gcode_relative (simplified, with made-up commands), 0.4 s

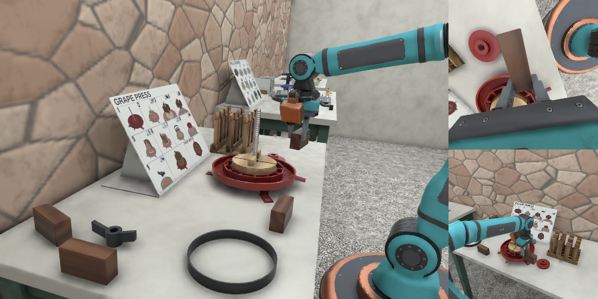R 432 -153 139, 0 -1 -100, -94 33 0, 34. Base. Camera 465 961 418, 18 -94 -30, -98 -20 5

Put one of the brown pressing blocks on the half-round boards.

G91 G1 X42.1 Y100.5 Z42.2 A-0.1 B0.0 C6.7 S0.7
